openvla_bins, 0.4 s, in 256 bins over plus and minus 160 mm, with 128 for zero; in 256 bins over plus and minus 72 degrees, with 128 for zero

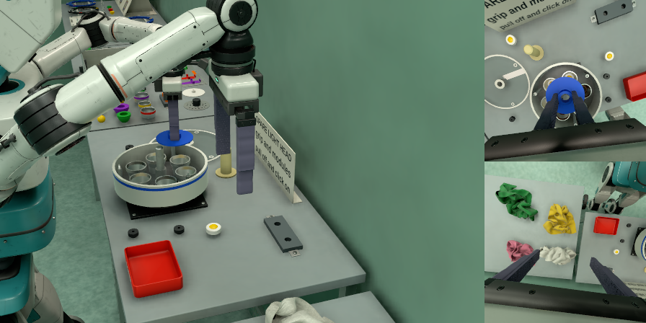R -15 7 972, 0 88 47, -27 -45 85, 128. L -181 -78 1580, -1 88 47, 12 46 -88, 34. Camera 866, 0 -88 -47

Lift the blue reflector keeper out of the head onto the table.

128 128 128 128 128 128 255 200 140 138 128 128 128 48
